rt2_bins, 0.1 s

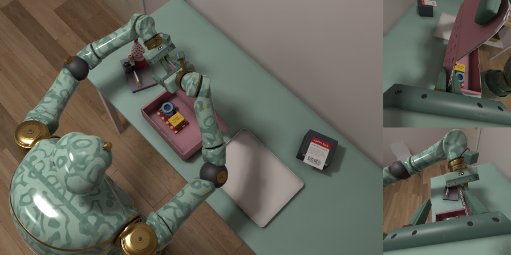R 571 102 312, 10 81 -57, 99 -12 0, 80. L 630 125 199, -7 -77 -64, -100 9 1, 7. Base. Camera 122 -410 1439, 29 25 -93, 67 -75 1

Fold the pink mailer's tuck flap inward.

0 121 129 120 128 128 128 70 128 128 128 128 128 128 236 128 128 128
